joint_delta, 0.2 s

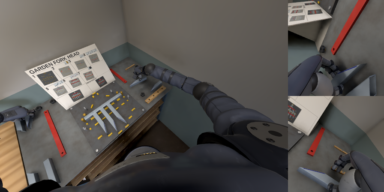R joints 53 28 -65 77 34 -46 32, 678 -110 909, 16 6 -98, 93 33 17, 34, tips 15 22 124, 23 71 125, 6 72 125, -10 40 66, -22 39 59. L joints 39 50 -4 28 77 -66 -122, 545 669 872, 33 37 -87, -53 84 15, 21, tips 15 -28 124, 24 -64 125, 6 -64 125, -10 -40 64, -21 -39 58. Torso joints 778. Base. Head -14 56. Camera 119 -17 1477, 54 -14 -83, -25 -97 0

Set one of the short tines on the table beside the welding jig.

R500501500502500500501501t500500500r500500500l500500500 L463516510571504488549485t502485496i499508498m499507498r500500497l501499497 B500500500
